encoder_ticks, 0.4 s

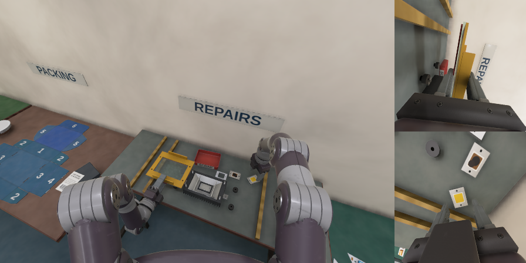R joints 12 61 23 55 0 40 -121, 557 -294 1034, 1 0 -100, 95 32 1, 56. L joints 18 53 77 57 -39 -95 -95, 485 179 1074, 93 -36 -1, 1 0 100, 33. Torso joints 959. Base. Camera 27 1 1840, 72 2 -69, 3 -100 0
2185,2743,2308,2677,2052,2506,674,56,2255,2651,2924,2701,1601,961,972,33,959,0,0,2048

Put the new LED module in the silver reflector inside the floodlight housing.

2186,2776,2306,2657,2047,2495,632,56,2255,2655,2924,2697,1601,954,972,0,959,0,0,2048
